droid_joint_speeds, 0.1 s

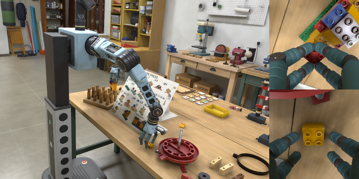R joints 43 93 -104 83 116 -36 136, 213 -561 804, -4 13 -99, -96 -29 0, 45, tips 19 -31 131, 19 31 131, -19 31 131, -19 -31 131. L joints 69 50 -93 90 76 -70 -110, 488 250 900, 2 -1 -100, 89 46 1, 0, tips 20 7 130, 19 -8 130, -19 -8 130, -19 9 130. Torso joints 807. Base. Camera -543 -1379 1501, 58 75 -33, 80 -59 7

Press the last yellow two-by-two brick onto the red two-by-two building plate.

[0.00, 0.00, 0.01, 0.00, -0.02, -0.01, 0.02, 0.59, 0.000, 0.000, 0.000, 0.000, 0.000, 0.000, 0.000, 0.000, 0.000, 0.000, 0.000, 0.000, 0.00, -0.01, 0.00, -0.02, 0.01, 0.00, -0.02, 1.00, 0.000, 0.000, 0.000, 0.000, 0.000, 0.000, 0.000, 0.000, 0.000, 0.000, 0.000, 0.000, -0.001, 0.000, 0.000, 0.00]
